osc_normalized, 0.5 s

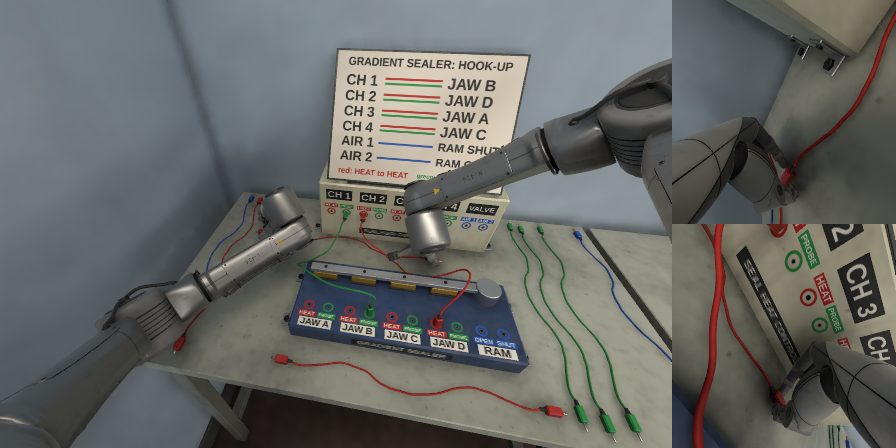R 642 -266 17, -3 -45 -89, 100 -6 0, 2, tips 16 36 132, 18 62 133, 7 47 78, -11 43 69. L 754 213 15, 3 55 -84, -100 5 0, 14, tips 15 -29 134, 16 -71 135, 7 -47 80, -11 -43 71. Base. Head 0 41. Camera 141 0 584, 75 0 -66, 0 -100 0

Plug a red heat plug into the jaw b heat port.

[-0.003, 0.018, 0.001, 0.003, 0.003, -0.135, 0.71, -0.010, -0.073, 0.021, -0.013, 0.076, 0.026, 0.000, 0.003, 0.012, 0.000, 0.000, 0.010, 0.000, 0.000, 0.000, 0.000, 0.000, 0.000, 0.73, 0.000, 0.000, 0.000, 0.001, -0.005, 0.007, 0.000, 0.000, 0.000, 0.000, 0.000, 0.000, 0.000, 0.000, 0.000, 0.000, 0.000]
